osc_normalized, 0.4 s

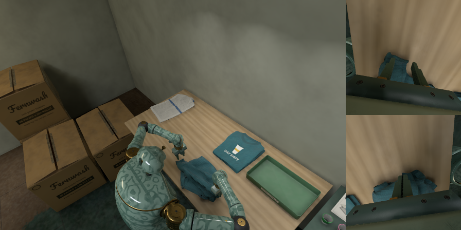R 435 -191 70, 0 0 -100, -100 0 0, 2. L 423 234 53, 0 1 -100, 100 0 0, 44. Base. Camera -41 -675 1428, 34 66 -67, 81 -56 -14

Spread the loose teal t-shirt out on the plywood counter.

[0.000, 0.000, 0.000, 0.000, 0.000, 0.000, 1.00, 0.015, -0.002, -0.001, -0.006, 0.002, 0.000, 0.20, 0.000, 0.000, 0.000]
